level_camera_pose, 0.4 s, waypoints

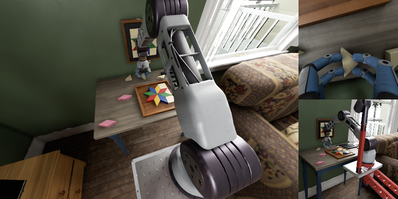R -50 522 704, 0 100 1, -100 0 -10, 20, tips 19 -20 130, 18 17 131, -18 17 131, -18 -17 131. Camera 541, 0 76 64, 100 0 0
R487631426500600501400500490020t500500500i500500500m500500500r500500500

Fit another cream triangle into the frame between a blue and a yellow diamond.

R491620419500600500400500504005t500513493i500479487m500479487r500521487
